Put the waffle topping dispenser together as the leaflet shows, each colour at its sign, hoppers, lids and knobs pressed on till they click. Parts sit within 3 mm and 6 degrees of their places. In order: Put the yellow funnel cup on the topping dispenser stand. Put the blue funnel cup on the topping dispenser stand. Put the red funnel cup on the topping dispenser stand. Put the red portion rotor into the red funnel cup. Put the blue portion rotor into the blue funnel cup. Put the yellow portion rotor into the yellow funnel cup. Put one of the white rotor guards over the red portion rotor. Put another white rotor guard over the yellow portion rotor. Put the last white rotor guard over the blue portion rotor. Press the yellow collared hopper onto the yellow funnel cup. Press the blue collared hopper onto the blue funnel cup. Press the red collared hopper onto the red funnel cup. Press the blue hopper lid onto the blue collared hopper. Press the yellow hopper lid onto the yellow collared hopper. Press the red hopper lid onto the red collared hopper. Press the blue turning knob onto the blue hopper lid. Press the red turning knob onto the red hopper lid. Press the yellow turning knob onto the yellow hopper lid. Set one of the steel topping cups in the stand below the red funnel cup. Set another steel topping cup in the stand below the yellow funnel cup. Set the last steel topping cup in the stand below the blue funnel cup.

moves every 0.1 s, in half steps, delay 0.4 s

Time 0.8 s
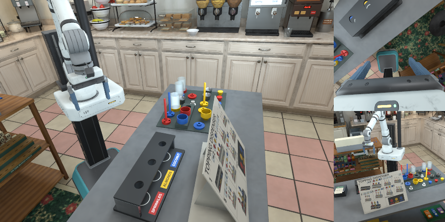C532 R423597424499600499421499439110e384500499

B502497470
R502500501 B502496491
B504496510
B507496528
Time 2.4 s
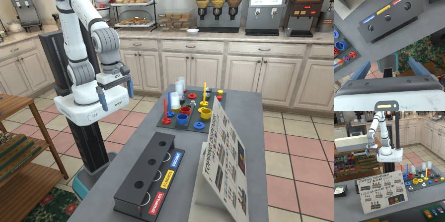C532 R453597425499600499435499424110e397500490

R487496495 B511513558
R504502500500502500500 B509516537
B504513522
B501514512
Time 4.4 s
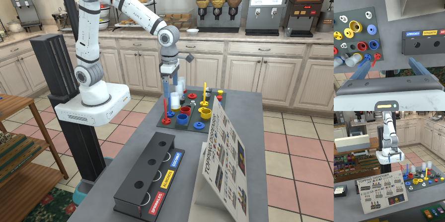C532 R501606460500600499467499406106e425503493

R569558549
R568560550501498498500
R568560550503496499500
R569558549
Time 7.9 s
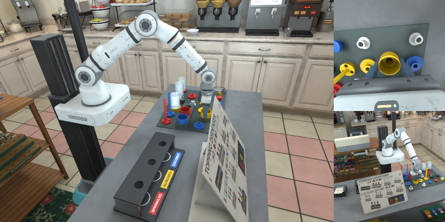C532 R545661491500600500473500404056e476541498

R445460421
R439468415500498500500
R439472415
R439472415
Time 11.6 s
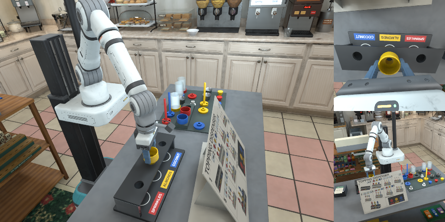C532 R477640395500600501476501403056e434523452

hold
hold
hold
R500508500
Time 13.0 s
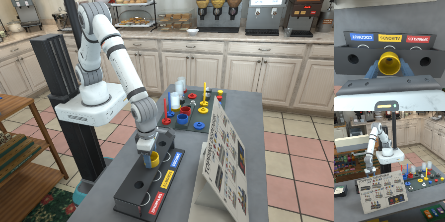C532 R477646395500600500476500403056e436526450

hold
hold
hold
R500486500
R500466500
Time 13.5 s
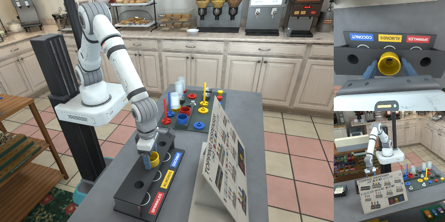C532 R477646395500600500477500403068e436526450

R505448512500498500500
R513440534500494500500
R524454561500488500500
R533480581500484500500
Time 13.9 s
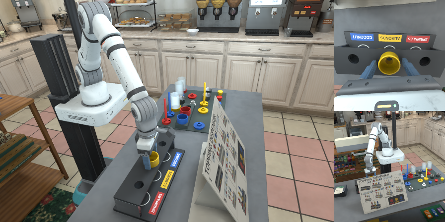C532 R477644395500600500476500403074e435525450

R538498593500484500500
R541502597500482500500
R538502598500482500500
R538504598502482501500
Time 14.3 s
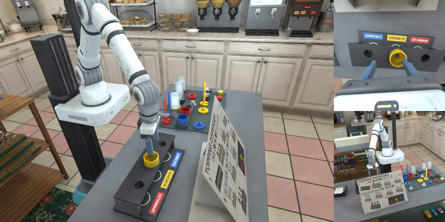C532 R480634404500600500482500402074e433519458

R539504596503482499500
R541502597501482498500
R538502598500482500500
R538504598500482500500
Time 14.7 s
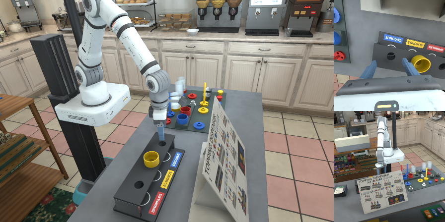C532 R489635425500600499495499400074e436515468

R541504597501484498500
R539504596503484499500
R539504596502482501500
R539506596500482500500
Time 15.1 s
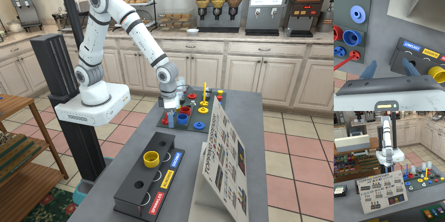C532 R498636445500600499509499400074e440513478

R537520588500484500500
R531544573501486498500
R521558550503490499500
R509556525
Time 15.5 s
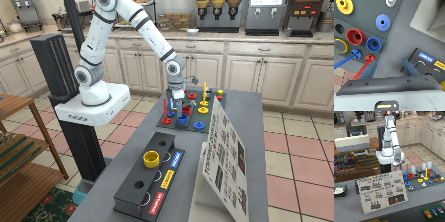C532 R506637466500600500522500402074e444513487

R502536508
R499516502
hold
hold
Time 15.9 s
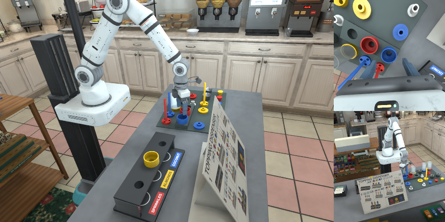C532 R512646480500600500530500405074e452517493

hold
hold
R501522498
R499544497
R499554497
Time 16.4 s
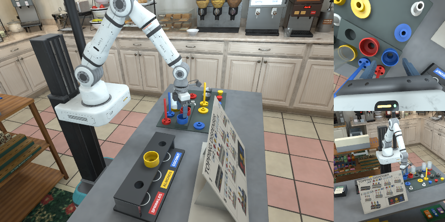C532 R512650481500600501530501405074e455519493

R499546497
R499526497
R500508500
hold
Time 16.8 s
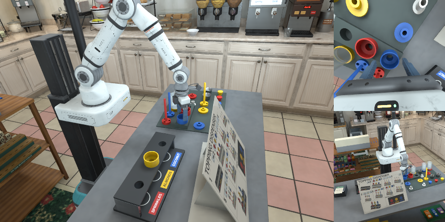C532 R512656480500600501530501405074e458521492

hold
hold
R500500500500500500478
hold
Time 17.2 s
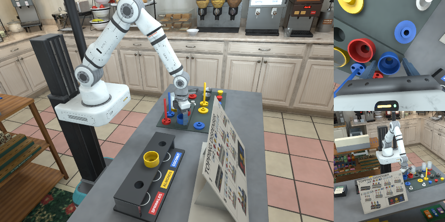C532 R512661480500600501530501405074e462525491

hold
hold
hold
hold
R500488500
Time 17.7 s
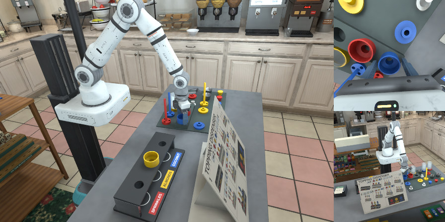C532 R512661480500600501530501405066e462525491

R500466500500500500495
R497440494500502500500
R490422481500504500500
R481428456500510500500
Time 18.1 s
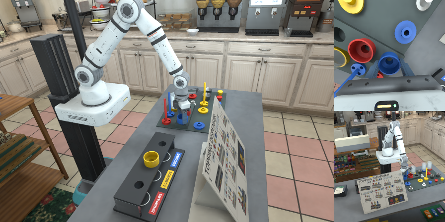C532 R512660480500600501530501405056e462525491

R470450429500518500500
R463466412499522502500
R461470408499524502500
R459472408500524500500
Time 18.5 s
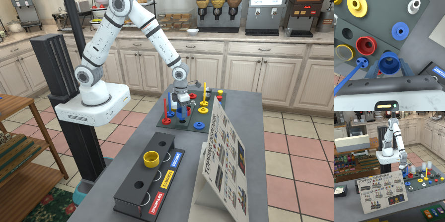C532 R511647477500600501528500404056e454519492

R459472408500524500500
R461472408499524502500
R461470408497524501500
R461470408497524501500
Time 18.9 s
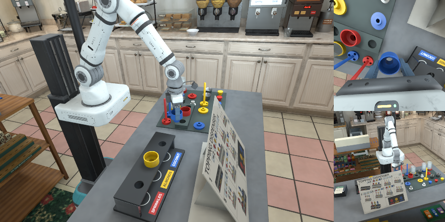C532 R503640459500600501512501401056e446514485

R459472408500524500500
R464484415500522500500
R468504428500518500500
R480518453499512502500
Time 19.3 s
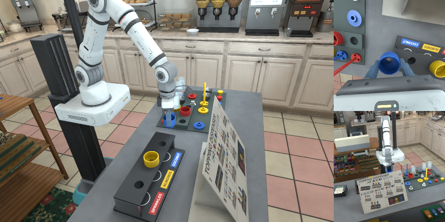C532 R494633439500600500494500400056e438512478

R492522477
R498522495
R499516502
R499510502
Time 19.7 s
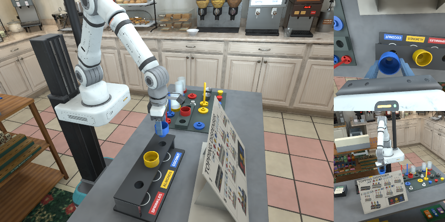C532 R487632422500600501479501402056e434513470

hold
hold
hold
hold
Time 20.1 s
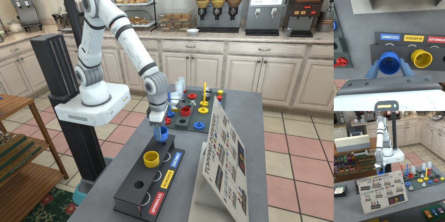C532 R486636421500600500478500402056e436515467

hold
R503512499
R503524499
R503526499
R500518500
R499512502
R500510500
